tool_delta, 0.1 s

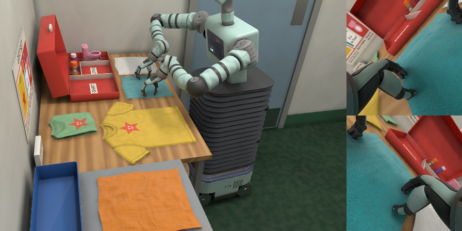R -107 878 1732, 0 100 0, -96 0 -27, 40, tips 13 13 104, 18 65 106, 3 66 105. L -59 877 1545, 0 100 0, 96 0 28, 40, tips 13 -13 105, 18 -66 105, 4 -66 105. Base. Camera 1671, 4 55 84, 100 -7 0

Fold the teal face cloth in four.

R500501501500500500501t500500500i500500500m500500500 L500500502500500500499t500500500i500500500m500500500 B500500500
